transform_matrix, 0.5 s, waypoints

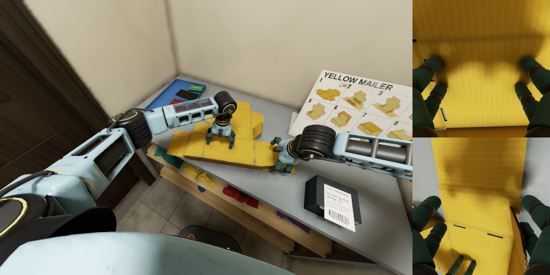R 464 -194 881, 37 2 -93, -93 -5 -37, 91, tips 19 -54 131, 19 54 131, -19 54 131, -19 -53 131. L 516 45 836, 0 0 -100, 0 -100 0, 91, tips 19 54 131, 19 -53 131, -19 -53 131, -19 53 131. Base. Head 14 52. Camera 124 16 1361, 60 15 -79, 23 -97 0
right matrix: 0.057 -0.928 0.369 0.464 -0.998 -0.051 0.025 -0.194 -0.004 -0.370 -0.929 0.881; gripper: 0.091; thumb: 0.019 -0.054 0.131; index: 0.019 0.054 0.131; middle: -0.019 0.054 0.131; ring: -0.019 -0.053 0.131
left matrix: 1.000 0.000 0.000 0.516 0.000 -1.000 0.001 0.045 0.000 -0.001 -1.000 0.836; gripper: 0.091; thumb: 0.019 0.054 0.131; index: 0.019 -0.053 0.131; middle: -0.019 -0.053 0.131; ring: -0.019 0.053 0.131
base: 0.000 0.000 0.000
head: 0.236 0.903

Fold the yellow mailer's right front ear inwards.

right matrix: -0.007 -0.912 0.410 0.508 -1.000 0.007 -0.002 -0.153 -0.001 -0.410 -0.912 0.880; gripper: 0.092; middle: -0.019 0.052 0.132
left matrix: 1.000 0.002 -0.004 0.517 0.002 -1.000 0.000 0.046 -0.004 0.000 -1.000 0.829; thumb: 0.019 0.053 0.130; index: 0.019 -0.054 0.130; middle: -0.019 -0.051 0.132; ring: -0.019 0.056 0.130
